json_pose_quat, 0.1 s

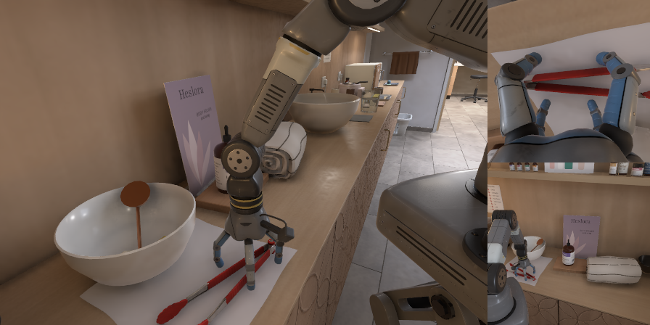R 199 374 27, 0 0 -100, 19 98 0, 100, tips 0 -57 123, 57 0 123, 0 57 123, -56 0 123. Camera -199 458 407, 90 -19 -38, -22 -97 -5
{"arm": {"position": [0.199, 0.374, 0.027], "rotation": [0.000, -0.095, -0.995, -0.002], "gripper": 0.100, "thumb": [0.000, -0.057, 0.123], "index": [0.057, 0.000, 0.123], "middle": [0.000, 0.057, 0.123], "ring": [-0.056, 0.000, 0.123]}}

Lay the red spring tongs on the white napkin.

{"arm": {"position": [0.198, 0.374, 0.029], "ring": [-0.057, 0.000, 0.123]}}
